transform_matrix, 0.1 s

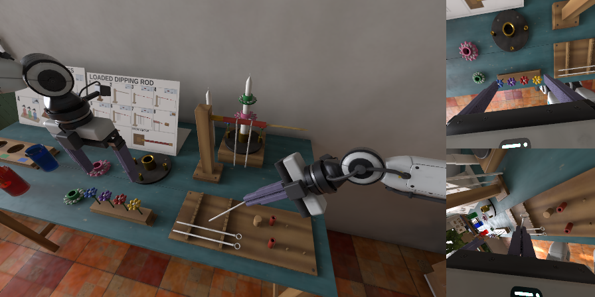R 423 5 122, 1 70 -71, -57 -58 -58, 3. L 395 383 170, 0 0 -100, 0 -100 0, 128. Base. Camera 151 18 553, 71 16 -68, 22 -98 0
right matrix: 0.824 -0.567 0.007 0.423 -0.406 -0.582 0.704 0.005 -0.396 -0.583 -0.710 0.122; gripper: 0.003
left matrix: 1.000 0.001 0.001 0.395 0.001 -1.000 -0.001 0.383 0.001 0.001 -1.000 0.170; gripper: 0.128
base: 0.000 0.000 0.000

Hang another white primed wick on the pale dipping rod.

right matrix: 0.985 -0.171 0.008 0.437 -0.127 -0.698 0.704 -0.030 -0.115 -0.695 -0.710 0.134; gripper: 0.000
left matrix: 1.000 0.001 0.001 0.395 0.001 -1.000 0.000 0.383 0.001 0.000 -1.000 0.170
